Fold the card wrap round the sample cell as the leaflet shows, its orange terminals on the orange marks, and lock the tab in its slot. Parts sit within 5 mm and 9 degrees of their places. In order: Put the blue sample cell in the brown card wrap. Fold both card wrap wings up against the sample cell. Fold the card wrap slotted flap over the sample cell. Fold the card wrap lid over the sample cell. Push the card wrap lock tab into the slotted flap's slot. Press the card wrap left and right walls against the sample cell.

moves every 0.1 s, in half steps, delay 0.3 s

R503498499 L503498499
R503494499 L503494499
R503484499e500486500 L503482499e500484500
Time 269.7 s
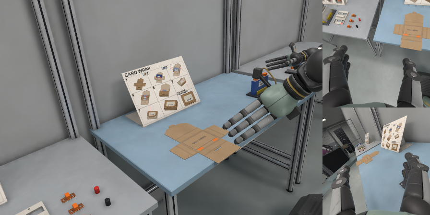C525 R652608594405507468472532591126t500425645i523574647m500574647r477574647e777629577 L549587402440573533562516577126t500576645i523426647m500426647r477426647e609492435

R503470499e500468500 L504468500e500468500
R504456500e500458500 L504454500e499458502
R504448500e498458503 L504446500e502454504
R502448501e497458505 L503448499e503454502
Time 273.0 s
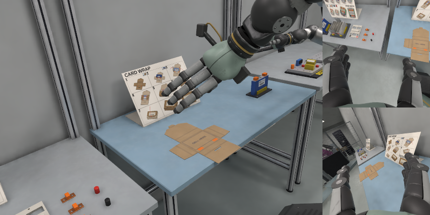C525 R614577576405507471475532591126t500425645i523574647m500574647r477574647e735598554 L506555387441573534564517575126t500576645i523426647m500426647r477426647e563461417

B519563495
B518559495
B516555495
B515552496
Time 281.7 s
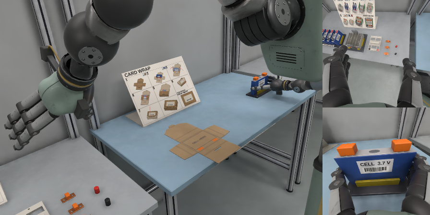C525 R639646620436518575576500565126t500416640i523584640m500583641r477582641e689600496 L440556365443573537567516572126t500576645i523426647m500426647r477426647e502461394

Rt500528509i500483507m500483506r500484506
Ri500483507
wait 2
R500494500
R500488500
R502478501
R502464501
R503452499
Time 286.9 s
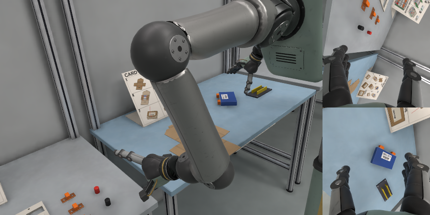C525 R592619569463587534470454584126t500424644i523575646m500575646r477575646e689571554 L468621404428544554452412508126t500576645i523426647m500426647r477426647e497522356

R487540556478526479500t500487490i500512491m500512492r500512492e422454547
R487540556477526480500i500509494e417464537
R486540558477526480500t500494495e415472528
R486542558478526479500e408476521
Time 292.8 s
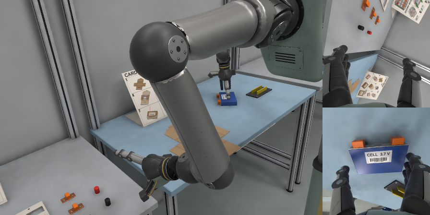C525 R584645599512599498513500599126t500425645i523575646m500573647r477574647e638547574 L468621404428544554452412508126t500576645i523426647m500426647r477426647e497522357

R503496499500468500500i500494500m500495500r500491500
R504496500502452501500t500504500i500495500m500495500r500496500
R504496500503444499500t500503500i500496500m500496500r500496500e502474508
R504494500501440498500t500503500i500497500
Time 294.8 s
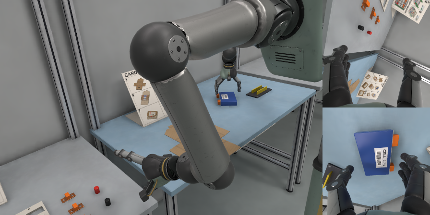C525 R586642600502599514401500513112t500434645i523564647m500564646r477564647e647536578 L468621404428544554452412508126t500576645i523426647m500426647r477426647e497522357

R503522499
R506534499
R504540500
R504538500502500501500
R503532499
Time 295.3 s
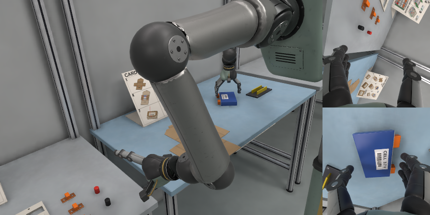C525 R586647600502599514401500513112t500434645i523564647m500564646r477564647e647538577 L468621404428544554452412508126t500576645i523426647m500426647r477426647e497522357

R503522499
R503514499
hold
hold
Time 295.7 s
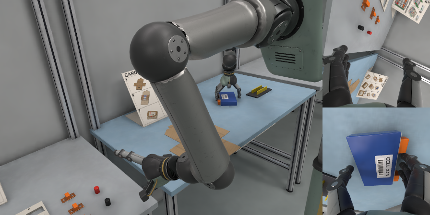C525 R586654601502599514401500513112t500434645i523564647m500564646r477564647e645542576 L468621404428544554452412508126t500576645i523426647m500426647r477426647e497522357

hold
Rt500504500i500497500m500496500r500496500
Rt500508500i500493500m500493500r500493500
Rt500511500i500490500m500490500r500490500
Rt500510500i500489500m500489500r500489500
Rt500507500i500489500m500488500r500489500
Rt500505500i500489500m500488500r500496500
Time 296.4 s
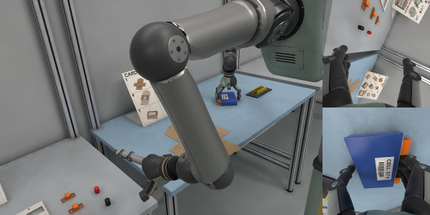C525 R586655601502599514401500513103t500439645i523560647m500559646r477559647e645543576 L468621404428544554452412508126t500576645i523426647m500426647r477426647e497522357

Rt500501500i500499500m500499500r500499500
Rt500507501i500497500m500496500r500495500
Rt500521500i500491500m500490500r500489500
Rt500530499i500484500m500484500r500483500
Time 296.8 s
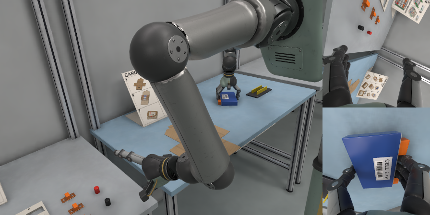C525 R586655601502599514401500513089t500445645i523551647m500551646r477551646e645543576 L468621404428544554452412508126t500576645i523426647m500426647r477426647e497522357

Rm500484500
Rt500533496i500480499m500479499r500479499
hold
R503500499
hold
R503496499
R503490499
R502476497e502484504
R497456493e506472506
R495448490
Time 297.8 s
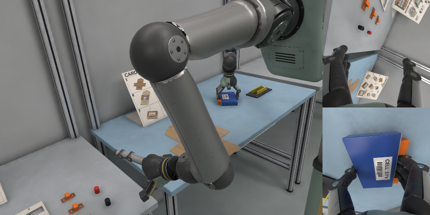C525 R586655601502599514401500513085t500447645i523549647m500549647r477549647e645543576 L468621405428544554452412508126t500576645i523426647m500426647r477426647e497522357

R498450489
R500464493
R499480497
hold
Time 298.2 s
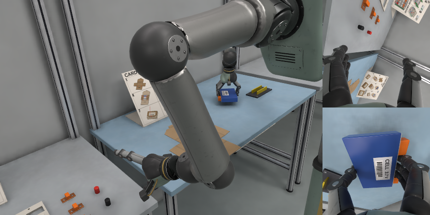C525 R586646599502599514401500513085t500447645i523549647m500549647r477549647e647538577 L468621404428544554452412508126t500576645i523426647m500426647r477426647e497522357

hold
hold
hold
R495492485500492500500 L502506508502498494500
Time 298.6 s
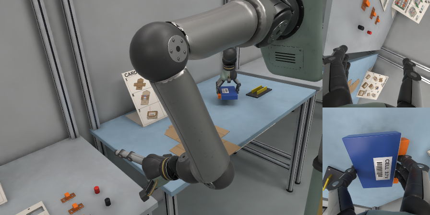C525 R585645599502599514401500513085t500447645i523549647m500549647r477549647e647537578 L468621405428544554452412508126t500576645i523426647m500426647r477426647e497522357

R488490471498482499500 L502516523504496486500
R475486450497468498500 L503528543510488473500
R465484432495456497500 L503538562518480461500
R456482414495442497500e465490499 L502542578525472447500
R449480405495434497500e454490497 L503540583529466440500
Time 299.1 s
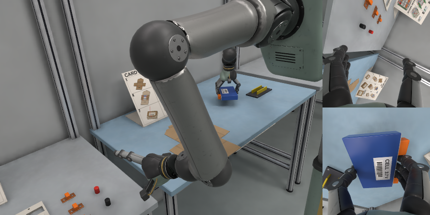C525 R583644595501599513400501504085t500447645i523549647m500549647r477549647e646537578 L468624408430548553446416505126t500576645i523426647m500426647r477426647e497522357

R445478398494430498500e447490494 L506530583529462440500
R446482396494430498500e443488492 L508522579526460441500
R448484400496432500500e437492488 L509512568521464445500
R446484399496432502500e434494484 L509504560518466450500
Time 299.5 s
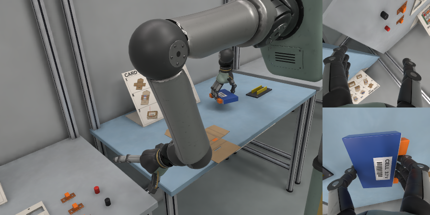C525 R573641576498600509409502459085t500447645i523549647m500549647r477549647e637535577 L468633426441563550420445475126t500576645i523426647m500426647r477426647e497522357

R449486395496430502500e432496480 L511500553513468451500
R449490398496430502500e430494476 L513496546509472453500
R446492399498430503500 L514492538502478456500
R445492398498430506500 L515488536497484457500
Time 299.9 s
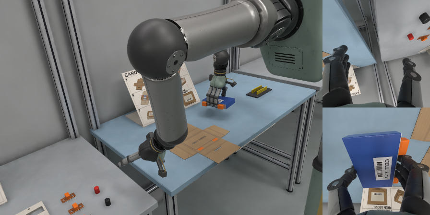C525 R562639556496600505436501423085t500447645i523549647m500549647r477549647e627534575 L469636439453574547416479449126t500576645i523426647m500426647r477426647e496521358

R448496400498430506500 L515486529491492459500
R448498397498430506500 L516484527488500459500
R446500396500430507500e422500447 L520480525484508459500
R448502400502432508500e424500441 L522478521481514456500
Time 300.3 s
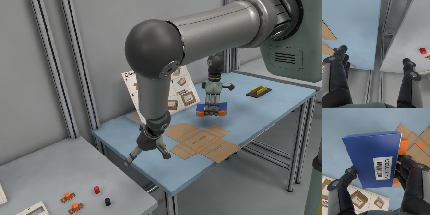C525 R550638534492600500485499401085t500447645i523549647m500549647r477549647e611533569 L472635448471586543424507435126t500576645i523426647m500426647r477426647e495522359

R455504411502440508500e438498448 L520476517481514456500
R463504424500448507500e449500453 L519476515481514459500
R474502448500462504500e463504462 L516482508485512469500
R485498464500476504500e477500476 L513488506490508479500
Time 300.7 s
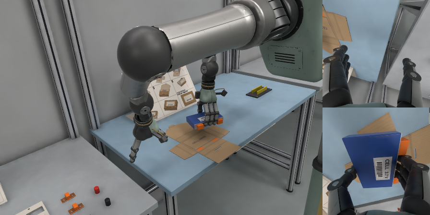C525 R537640512489599495537499407085t500447645i523549647m500549647r477549647e595534558 L476631453500594534426523437126t500576645i523426647m500426647r477426647e490525365

R496496483e489500488 L511496502495504490500
R503494495499498502500e494502494 L507496500
R503492499e498498499
hold
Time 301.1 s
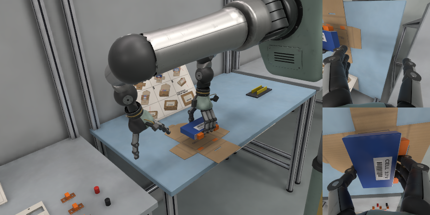C525 R530642500488599491563501422085t500447645i523549647m500549647r477549647e587534550 L478628455525594523428533439126t500576645i523426647m500426647r477426647e484529375

hold
hold
hold
hold
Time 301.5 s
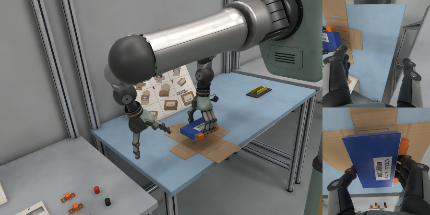C525 R530642499488599491564501423085t500447645i523549647m500549647r477549647e587534549 L479628455526594522428534440126t500576645i523426647m500426647r477426647e484529375

R504494500
hold
L507496500
hold
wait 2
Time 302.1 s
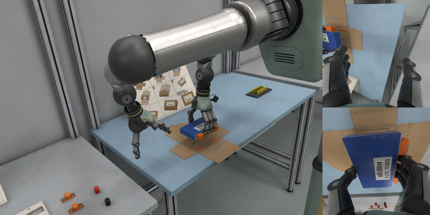C525 R530642499488599491564501423085t500447645i523549647m500549647r477549647e587534549 L479628455526594522428534440126t500576645i523426647m500426647r477426647e484529375

R503504499
R503516502502500501500
R505532503
R504540505
R505538503
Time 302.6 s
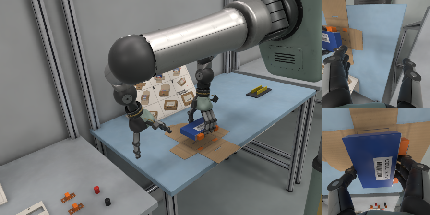C525 R530642499488599491564501423085t500447645i523549647m500549647r477549647e587535549 L479628455526594522428534440126t500576645i523426647m500426647r477426647e484529375

R503526502
R503514502
R504506500
hold
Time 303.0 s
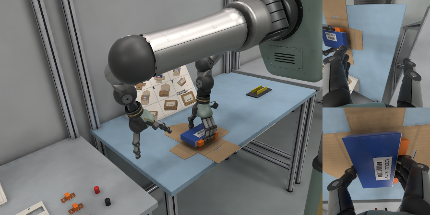C525 R530652500488599492564501423085t500447645i523549647m500549647r477549647e587541547 L479628455526594522428534440126t500576645i523426647m500426647r477426647e484529375

hold
hold
R503498499t500524499i500485500m500485500r500485500
Rt500508500i500495500m500495500r500495500
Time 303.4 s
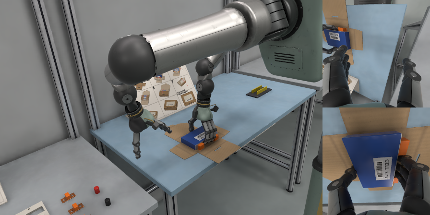C525 R531654500488599492564501423085t500446645i523549647m500549647r477549647e587542547 L479628455526594522428534440126t500576645i523426647m500426647r477426647e484529375

R503498499t500499500i500501500m500501500r500501500
hold
R503498499502500501500i500501500m500501500r500501500
Rt500501500i500501500m500501500r500501500
R503498499t500498500i500503500m500503500r500503500
Rt500494500i500507500m500507500r500507500
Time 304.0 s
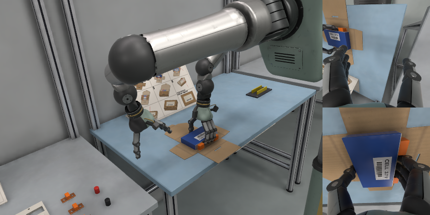C525 R530654500488599492564501423090t500444645i523551647m500551646r477551647e587542547 L479628455526594522428534440126t500576645i523426647m500426647r477426647e484529375

Rt500491500i500512500m500509500r500509500
Rt500491500i500512500m500511500r500511500
Rt500491500i500511500m500511500r500511500
Ri500510500m500510500r500510500
Rt500492500i500510499m500508500r500511499
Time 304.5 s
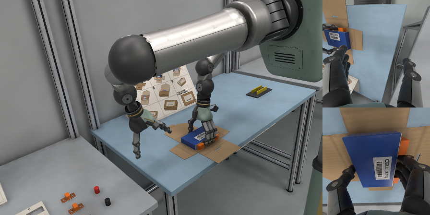C525 R530654500488599492564502423100t500439645i523557647m500557647r477557647e587542547 L479628455526594522428534440126t500576645i523426647m500426647r477426647e484529375

Rt500489498i500510498m500511498r500511498
Rt500490497i500510496m500512496r500511496
Rt500489495i500509495m500510495r500509495
hold
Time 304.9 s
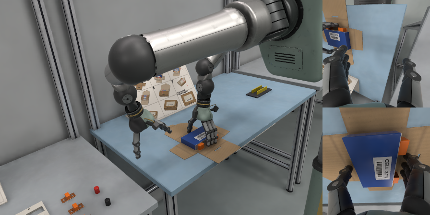C525 R530654500488599492564502423125t500429645i523573646m500571647r477572646e587542547 L479628455526594522428534440126t500576645i523426647m500426647r477426647e484529375

Rt500494497i500503498r500503498
hold
Rt500498499
hold
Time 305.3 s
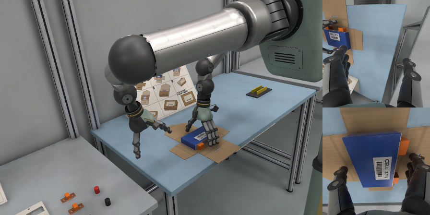C525 R530654500488599492564502423126t500418641i523582642m500582642r477582642e587542547 L479628455526594522428534440126t500576645i523426647m500426647r477426647e484529375

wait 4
R503496499
R503492499
R503480499
R504468500
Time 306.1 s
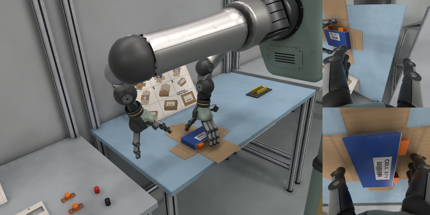C525 R530654500488599492564502423126t500415640i523583641m500583641r477583641e587542547 L479628455526594522428534440126t500576645i523426647m500426647r477426647e484529375

R507456504498504499500 L506498502
R512454508497512498500 L508502505
R524464518492528497500e525486531 L516508513
R536478528486544496500e546496547 L522514517
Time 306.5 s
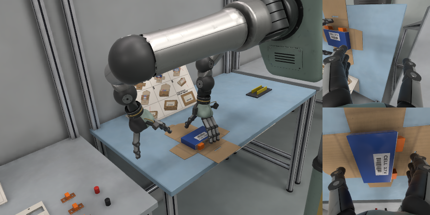C525 R531649500488599492563502423126t500415640i523583641m500583641r477583641e587540548 L479628455526594522428534440126t500576645i523426647m500426647r477426647e484529375

R545488537482556495500 L527518520501500498500
R550496537481560497500 L530518524
R553500539481562497500 L530520524
R555500540480564494500 L531522522
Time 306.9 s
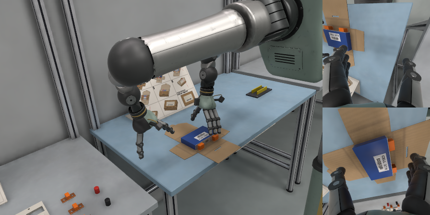C525 R536643505487598488542494409126t500415640i523583641m500583641r477583641e593537555 L483630458526594522428534440126t500576645i523426647m500426647r477426647e483531377

R553498539480564494500 L530520524503500499500
R552500538482564495500e587514535 L530520524
R553500539482564495500 L531522525
R552500541482562495500 L530520524501500498500
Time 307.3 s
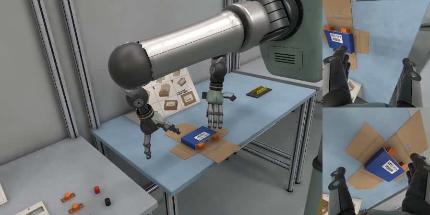C525 R548643514482596480489478403126t500415640i523583641m500583641r477583641e616543569 L489636464527593523428536440126t500576645i523426647m500426647r477426647e482535382

R552500538481560497500 L530520524
R547498535482556498500 L526518522
R536500526488542497500 L521514516
R525500516492528497500 L513508509
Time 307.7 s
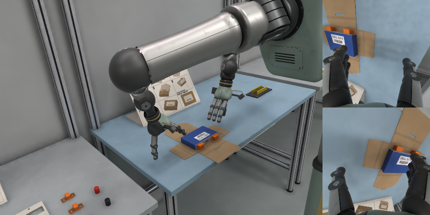C525 R558643522476594477450468420126t500415640i523583641m500583641r477583641e631545573 L495640469528593523429537440126t500576645i523426647m500426647r477426647e481537385

R512498508496514500500
R504498500 L503500499
hold
hold
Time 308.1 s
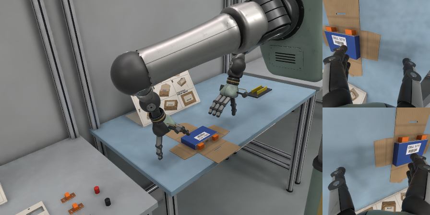C525 R565643527471593477429463440126t500415640i523583641m500583641r477583641e646547575 L498643472529593524429537440126t500576645i523426647m500426647r477426647e480540389

hold
Lt500494503i500503502m500503502r500503502
Lt500471510i500516506m500516506r500516506
Lt500438509i500538510m500538510r500538510
Lt500410495i500550508m500550508r500550508
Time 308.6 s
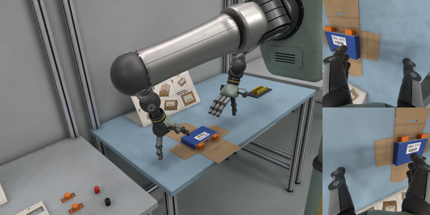C525 R564643527471593477429463440126t500415640i523583641m500583641r477583641e647547575 L498643472529593524429537440126t500575645i523426647m500426647r477426647e480541389

Lt500409479i500548504m500548504r500548504
Li500530500m500530500r500530500
hold
Lt500485491i500506499m500511499r500506498
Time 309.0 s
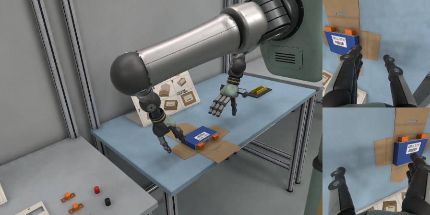C525 R564643527471593477429463440126t500415640i523583641m500583641r477583641e647547575 L498643472529593524429537440031t500513655i523465657m500465657r477465657e480541389

Lt500494495i500514490m500521491r500514490
Lt500506499i500508476m500524475r500507476
Lt500517500i500501459m500522458r500500460
Lt500518501i500492465m500514456r500492465
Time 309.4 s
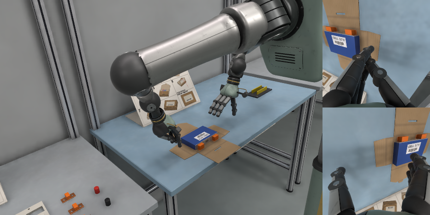C525 R564643527471593477429463440126t500415640i523583641m500583641r477583641e647547575 L498643472528593524429537440000t500480644i523487656m500469658r477488655e480541389

Lt500517503m500518464
Lt500506499i500494493m500505483r500495494
Lt500506500i500496497m500498497r500497497
Li500498496m500499498r500498496
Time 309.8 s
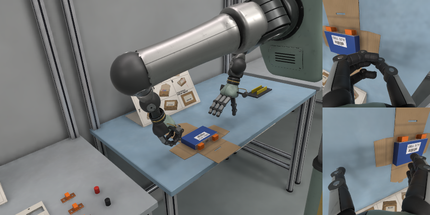C525 R564643527471593477429463440126t500415640i523583641m500583641r477583641e647547575 L498643472529593524429537440000t500496644i523493613m500488615r477492613e480541389

Rt500506504i500496502m500497502r500496502 Lm500500497
Rt500535514i500486508m500486507r500483509 Lt500501501m500501497r500499498
Rt500570515i500458515m500458515r500458515
Rt500597500i500437513m500437513r500438513
